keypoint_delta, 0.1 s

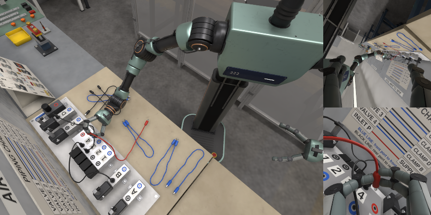R -347 827 329, -53 -2 -85, -57 -74 37, 7, tips 0 -14 129, 12 10 130, -12 10 131. L 525 717 257, -83 35 43, -30 36 -88, 126, tips 0 75 145, 12 -74 147, -12 -74 147. Base. Camera 1780, 2 86 51, 100 -2 0

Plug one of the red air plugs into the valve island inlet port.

R487506499471496519475514521t500515491i500487493m500486492 L500500500500500500500500500 B500500500
